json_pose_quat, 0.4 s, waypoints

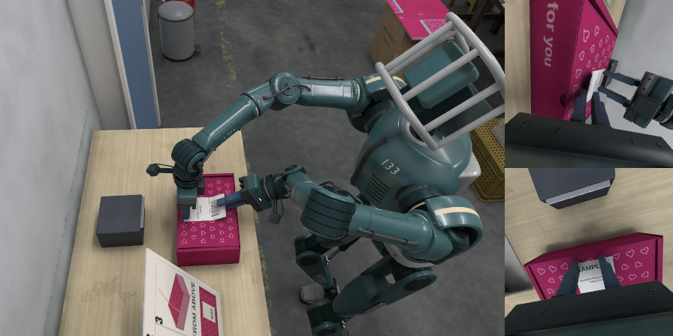R 603 2 94, 8 1 -100, -2 -100 -2, 36. L 502 -4 96, 88 -2 -47, 47 0 88, 10. Base. Camera 566 632 1014, -13 -63 -76, -99 12 7
{"right": {"position": [0.603, 0.002, 0.094], "rotation": [0.008, -0.999, 0.008, -0.042], "gripper": 0.036}, "left": {"position": [0.502, -0.004, 0.096], "rotation": [0.371, 0.609, 0.603, 0.358], "gripper": 0.010}, "base": [0.000, 0.000, 0.000]}

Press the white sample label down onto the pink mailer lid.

{"right": {"position": [0.603, 0.002, 0.090], "rotation": [0.009, -0.999, 0.007, -0.041]}, "left": {"position": [0.500, -0.004, 0.102], "rotation": [0.369, 0.610, 0.605, 0.355], "gripper": 0.020}}
